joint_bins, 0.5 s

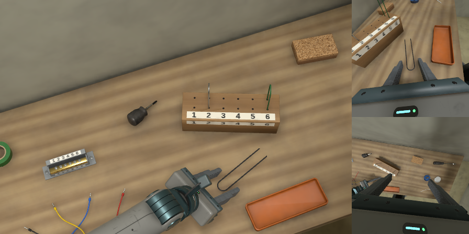R joints 102 24 -71 82 -81 115 -117, 633 -130 435, 0 0 -100, 0 -100 0, 128. L joints 56 68 -100 131 47 -24 6, 412 171 17, 26 -66 -70, -93 -36 0, 54. Torso joints 784. Camera 12 387 1381, 40 -11 -91, -32 -95 -3

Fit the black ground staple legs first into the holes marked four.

128 128 128 128 128 128 128 255 129 128 128 129 130 127 127 68 128
